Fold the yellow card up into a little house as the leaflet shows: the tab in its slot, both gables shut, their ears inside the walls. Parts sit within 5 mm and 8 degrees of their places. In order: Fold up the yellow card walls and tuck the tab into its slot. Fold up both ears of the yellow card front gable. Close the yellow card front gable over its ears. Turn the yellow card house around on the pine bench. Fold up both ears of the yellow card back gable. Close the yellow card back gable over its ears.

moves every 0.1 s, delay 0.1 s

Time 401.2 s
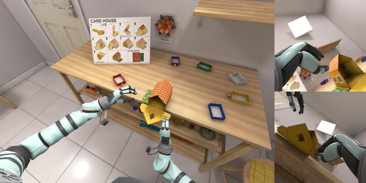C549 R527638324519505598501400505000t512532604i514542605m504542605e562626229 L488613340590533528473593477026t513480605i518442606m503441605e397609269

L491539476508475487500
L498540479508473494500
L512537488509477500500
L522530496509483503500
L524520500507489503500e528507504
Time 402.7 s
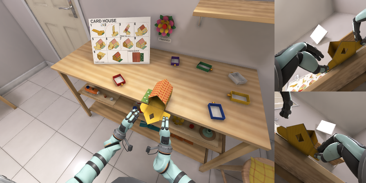C549 R527638324519505598501400505000t513532604i518542605m504542605e561626230 L493638332566505575497600496025t513480605i518442606m503441605e429628243

R500499500t501520491i497490495
Ri496492496
R500499499 L501499500
Ri497490495 L506499507e502501511
Rt502519492i499487494 L512498514e504500520
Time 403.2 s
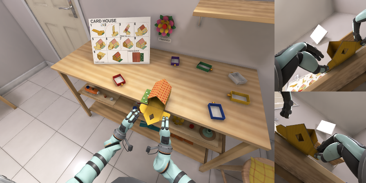C549 R527639324519505598501400505000t513533604i518543605m504543605e561626230 L493639332566505575497600496025t513480605i518442606m503441605e429628244

L514498515e506500521
L512498512500501500500e508500516
Ri501485494 L507498506
L503498501
hold
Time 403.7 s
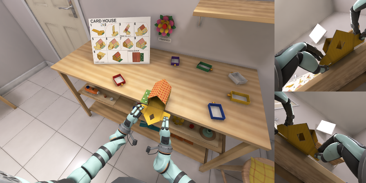C549 R527639324519505598501400505000t512533604i515543605m504543605e561626229 L498638339567505574497600496025t513480605i518442606m503441605e432628252

Ri498488495 Lt500497500i500503500m500502500
Lt500494500i500506500m500505500
Li500506500
Ri502486494 Lt500495500i500506500m500505500
Lt500494500i500506500m500505500
